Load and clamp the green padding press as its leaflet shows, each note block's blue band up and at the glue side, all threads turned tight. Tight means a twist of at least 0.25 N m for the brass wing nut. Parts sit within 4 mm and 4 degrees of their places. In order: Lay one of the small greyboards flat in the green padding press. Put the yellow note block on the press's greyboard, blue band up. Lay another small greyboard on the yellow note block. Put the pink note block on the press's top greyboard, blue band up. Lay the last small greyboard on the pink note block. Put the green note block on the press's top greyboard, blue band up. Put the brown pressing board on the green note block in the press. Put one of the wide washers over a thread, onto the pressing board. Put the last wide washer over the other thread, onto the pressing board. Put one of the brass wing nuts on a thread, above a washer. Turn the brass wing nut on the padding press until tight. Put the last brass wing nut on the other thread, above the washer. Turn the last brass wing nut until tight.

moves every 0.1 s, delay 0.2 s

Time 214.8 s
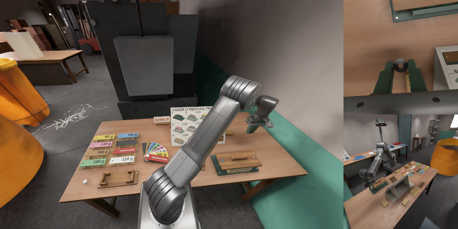C539 R632648377499600500400499494022e558548340

R494516444500490500500
R494514456500493500500
R495510469500495500500
R497505484
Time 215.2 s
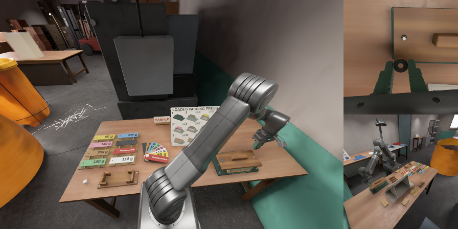C539 R631655352500600501402500479022e560542329

R498501495
hold
hold
hold
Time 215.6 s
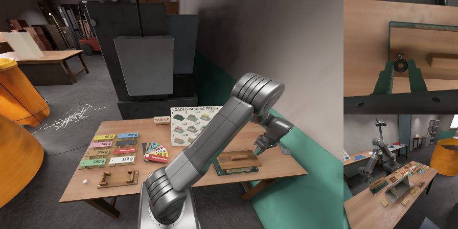C539 R630657346500600501403500476022e560541325

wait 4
R499506499
R500513499
R500516499
R500514499
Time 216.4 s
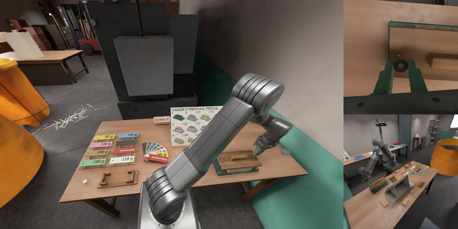C539 R630659346500600500403500476022e561541326

R500509499
R500506499
R499505499
R498504499
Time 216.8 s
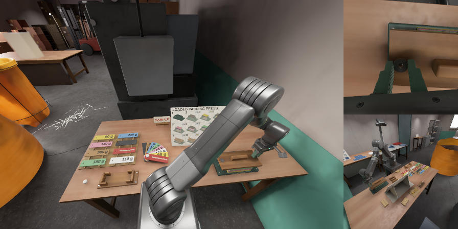C539 R631664346500600500403500476022e563544327

R499502500
hold
hold
hold
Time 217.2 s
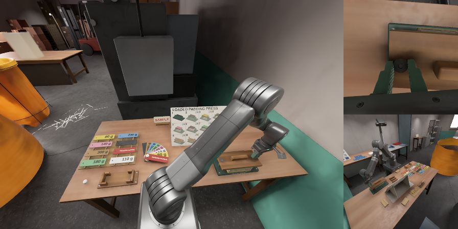C539 R631666346500600501403500476022e564545327

R499501499
R499504499
R499504499
R499503499500500500510
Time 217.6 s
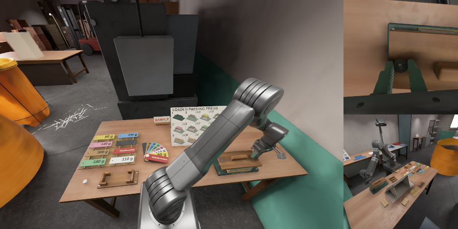C539 R631667346500600501403500476022e564546327

hold
hold
hold
hold
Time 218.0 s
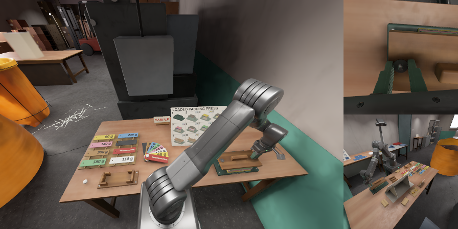C539 R631668346500600501403500476024e565546328

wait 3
R498486502
R495472507500498499500
R487465522500494498500
R477467538500491497496
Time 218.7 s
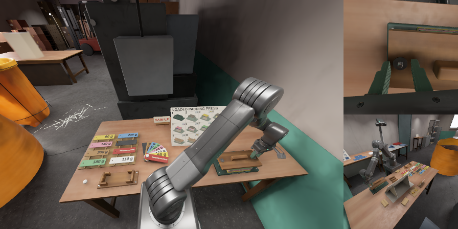C539 R630664347500600501403500476032e564545327

R470468545500490496500
R465468544500490497500
R462468541500490498500
R459469539500491498500
